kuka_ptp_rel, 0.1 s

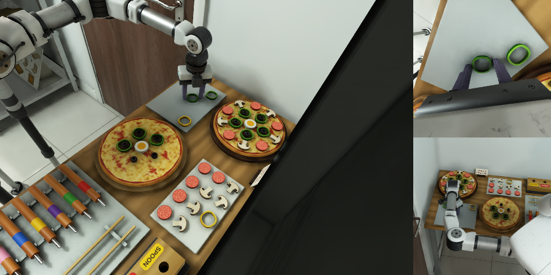R joints -53 94 93 92 86 88 47, 786 72 26, -1 0 -100, 100 9 -1, 50. Torso joints 565. Base. Camera 669 -612 674, 17 59 -79, 98 -14 11

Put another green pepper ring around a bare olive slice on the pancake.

PTP_REL {A1 -0.06, A2 -0.04, A3 0.04, A4 0.07, A5 0.04, A6 -0.05, A7 -0.01}
GRIP(40.1)
